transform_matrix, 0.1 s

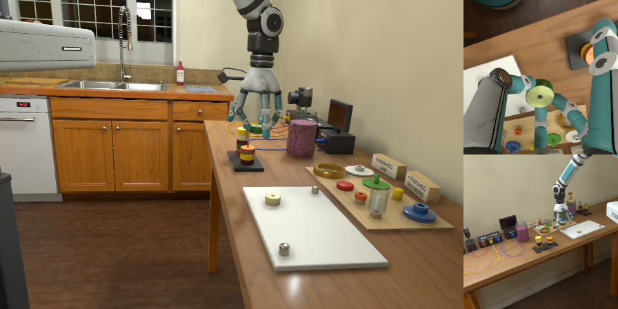R 500 401 158, 0 0 -100, 77 64 0, 31, tips 0 -25 145, 96 -32 142, 14 18 146, -13 19 146, -92 -30 144. Camera 624 -451 341, -21 93 -30, 97 23 5
matrix: -0.641 0.767 -0.001 0.500 0.767 0.641 -0.005 0.401 -0.003 -0.004 -1.000 0.158; gripper: 0.031; thumb: 0.000 -0.025 0.145; index: 0.096 -0.032 0.142; middle: 0.014 0.018 0.146; ring: -0.013 0.019 0.146; little: -0.092 -0.030 0.144

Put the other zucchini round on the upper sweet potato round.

matrix: -0.642 0.767 -0.003 0.481 0.767 0.642 0.000 0.451 0.001 -0.002 -1.000 0.157; gripper: 0.016; thumb: 0.000 -0.011 0.139; index: 0.096 -0.031 0.142; middle: 0.006 0.008 0.140; ring: -0.006 0.009 0.140; little: -0.091 -0.030 0.144
